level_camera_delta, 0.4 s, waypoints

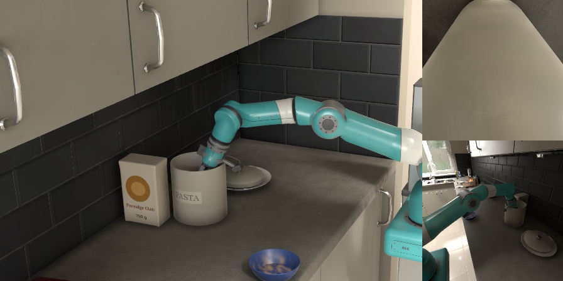R -67 751 1750, -43 90 10, -23 0 -97, 85, tips 0 -50 122, 10 49 123, -10 49 123. Camera 846, -2 33 94, 100 4 0

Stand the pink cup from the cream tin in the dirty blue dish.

R500500500500500500476t500512500i500487500m500487500
